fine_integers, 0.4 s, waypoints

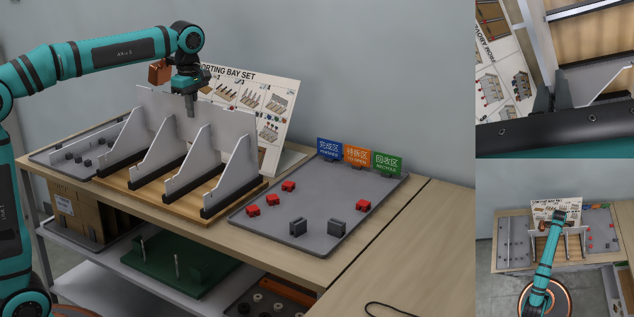R 560 -302 203, 0 0 -100, -98 20 0, 4. Base. Camera -789 -1164 827, 79 42 -44, 45 -89 -5
55977,-30237,20308,-19878,24308,58,412,0,0,0

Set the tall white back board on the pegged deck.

55930,-30245,14748,-19755,24376,22,0,8,14,1
